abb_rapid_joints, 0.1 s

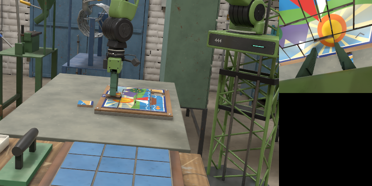R joints 11 57 109 1 14 -140, 805 -137 28, 0 0 -100, 78 63 0, 54. Torso joints 816. Base. Camera 1869 878 391, -75 -62 -24, -65 75 8
MoveAbsJ [10.5,56.6,109.4,0.9,14.0,-140.1], vmax, fine, tool0;
g_MoveTo 53.8;
Set_torso [815.6];
Set_base [0.0,0.0,0.0];

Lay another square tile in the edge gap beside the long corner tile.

MoveAbsJ [10.5,57.0,109.2,0.9,13.9,-140.0], vmax, fine, tool0;
g_MoveTo 43.0;
Set_base [0.1,0.0,0.0];
